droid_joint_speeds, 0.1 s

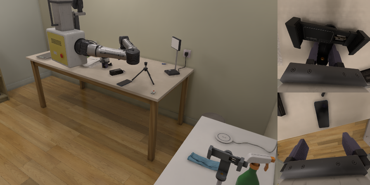R joints 79 70 -73 133 92 -98 59, 369 -303 238, 0 0 -100, 7 -100 0, 94. L joints 69 35 -92 95 71 -77 83, 515 154 12, 0 0 -100, 35 -93 0, 30. Torso joints 359. Base. Camera -895 -1598 840, 67 59 -46, 67 -74 2

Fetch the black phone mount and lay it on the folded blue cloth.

[0.00, -0.01, 0.00, -0.01, 0.00, 0.00, 0.00, 0.00, 0.10, 0.05, 0.06, 0.11, 0.08, -0.12, 0.03, 0.78, 0.000, 0.000, 0.000, 0.00]
